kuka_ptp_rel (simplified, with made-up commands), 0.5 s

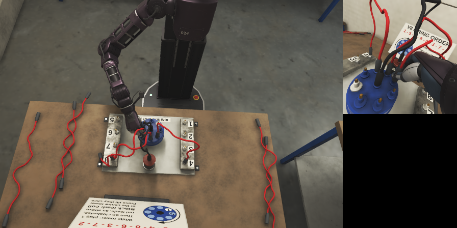R joints 21 47 -25 99 61 -44 15, 538 -199 976, 15 41 -90, 96 17 24, 6, tips 20 34 105, 17 54 107, 2 51 107, -8 34 55, -18 33 50. Torso joints 771. Base. Camera 983 -153 2069, -44 7 -90, -2 100 8

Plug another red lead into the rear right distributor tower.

PTP_REL {A1 0.70, A2 4.16, A3 2.08, A4 1.45, A5 5.04, A6 -1.76, A7 -0.96}
GRIP(0.0)
